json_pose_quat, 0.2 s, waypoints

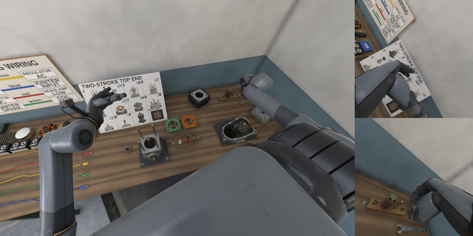R 462 -689 143, 13 -17 -98, 79 -58 21, 20, tips 17 28 123, 25 65 124, 6 65 125, -13 40 67. L 549 -1 356, 37 -92 -10, -83 -38 40, 96, tips 17 13 122, 29 -106 123, 6 -107 125, -18 -107 121. Base. Camera 112 -34 739, 48 -27 -83, -48 -88 0
{"right": {"position": [0.462, -0.689, 0.143], "rotation": [0.107, 0.888, 0.448, 0.020], "gripper": 0.020, "thumb": [0.017, 0.028, 0.123], "index": [0.025, 0.065, 0.124], "middle": [0.006, 0.065, 0.125], "ring": [-0.013, 0.040, 0.067]}, "left": {"position": [0.549, -0.001, 0.356], "rotation": [0.480, 0.688, -0.281, 0.466], "gripper": 0.096, "thumb": [0.017, 0.013, 0.122], "index": [0.029, -0.106, 0.123], "middle": [0.006, -0.107, 0.125], "ring": [-0.018, -0.107, 0.121]}, "base": [0.000, 0.000, 0.000]}

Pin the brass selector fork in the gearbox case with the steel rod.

{"right": {"position": [0.480, -0.697, 0.139], "rotation": [0.057, 0.879, 0.473, 0.010], "ring": [-0.013, 0.040, 0.066]}}
